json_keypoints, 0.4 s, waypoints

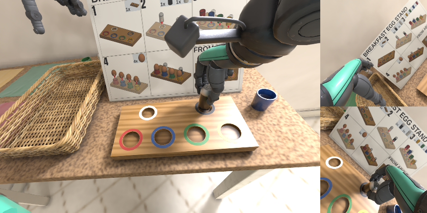R 488 19 874, -1 0 -100, 89 46 0, 25, tips 16 25 124, 24 64 126, 7 65 125, -10 43 56, -22 42 51. L 491 339 1041, 0 0 -100, -100 0 0, 96, tips 15 12 123, 21 -106 124, 4 -106 125, -13 -107 122, -28 -104 102. Base. Head 19 28. Camera 245 30 1093, 61 29 -74, 30 -95 -12
{"right": {"points": [489.0, 19.0, 994.0, 468.3, 8.8, 874.1, 508.2, 29.3, 873.9], "thumb": [15.8, 24.6, 124.4], "index": [24.1, 63.9, 125.6], "middle": [6.8, 65.0, 125.3], "ring": [-10.1, 43.4, 55.7], "little": [-22.0, 41.9, 50.7]}, "left": {"points": [491.0, 339.1, 1160.8, 432.9, 339.1, 1040.8, 548.9, 339.1, 1040.7], "thumb": [15.1, 12.0, 123.1], "index": [21.1, -105.7, 124.2], "middle": [4.0, -106.2, 125.3], "ring": [-12.5, -106.9, 121.5], "little": [-28.1, -104.4, 102.2]}, "base": [0.0, 0.0, 0.000], "head": [0.333, 0.482]}

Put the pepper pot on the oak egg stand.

{"right": {"points": [489.3, 18.9, 990.4, 474.9, 11.9, 870.5, 502.4, 26.0, 870.3], "thumb": [17.3, 40.3, 120.4], "index": [22.7, 56.6, 123.4], "middle": [6.4, 57.8, 122.7], "ring": [-10.0, 43.0, 55.8], "little": [-21.7, 41.9, 50.7]}, "left": {"points": [491.1, 338.8, 1160.8, 433.0, 338.8, 1040.8, 549.0, 338.8, 1040.7]}}
